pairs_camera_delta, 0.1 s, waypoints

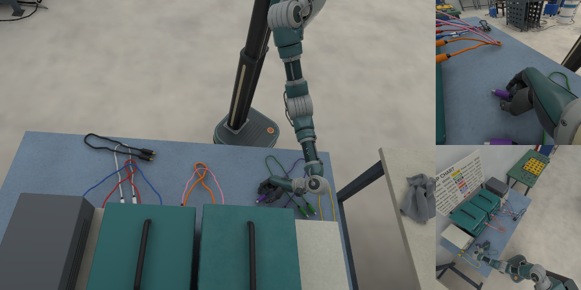R 188 209 1156, -54 69 49, -60 -72 35, 18, tips 15 24 124, 15 70 125, 7 43 74, -10 40 66, -22 39 59. Base. Camera 1108, 8 -48 -87

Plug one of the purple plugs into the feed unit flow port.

position x=+0 y=+1 z=+1 rotation rx=+0.1 ry=+0.1 rz=-0.2 grip=-6 thumb thumb_x=+0 thumb_y=+4 thumb_z=+0 index index_x=+0 index_y=-4 index_z=+0 middle middle_x=+0 middle_y=+0 middle_z=+0 ring ring_x=+0 ring_y=-1 ring_z=-1 little little_x=+1 little_y=+0 little_z=-1 | base forward=+0 left=+0 turn_left=+0.0
